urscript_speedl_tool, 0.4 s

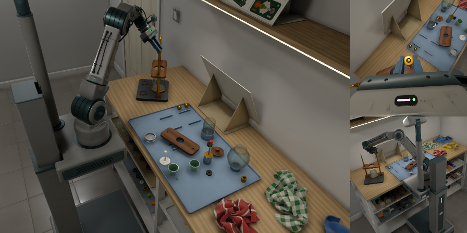R -42 681 1435, 63 74 -23, -34 0 -94, 22. Base. Camera 1024, 4 63 78, 100 -7 0

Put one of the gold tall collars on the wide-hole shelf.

speedl(in_tool([-0.009, -0.001, 0.011, 0.00, 0.00, 0.00]), a=5)
rq_move(217)
set_base([0.000, 0.000, 0.000])
